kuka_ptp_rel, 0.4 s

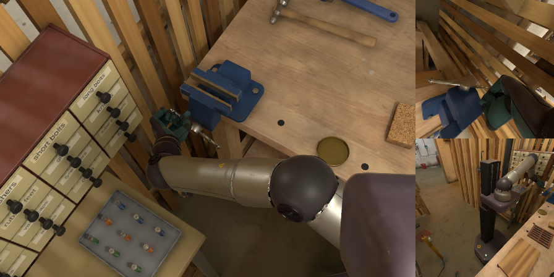R joints -89 68 11 59 -87 50 4, 190 699 108, 96 4 -27, -18 82 -54, 0, tips 21 44 80, 17 48 124, 6 44 75, -10 40 67, -22 39 60. Torso joints 779. Camera -142 266 1098, 28 32 -91, 55 -82 -12

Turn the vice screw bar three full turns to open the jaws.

PTP_REL {A1 -0.55, A2 7.99, A3 0.64, A4 -11.62, A5 1.74, A6 0.26, A7 -4.76}
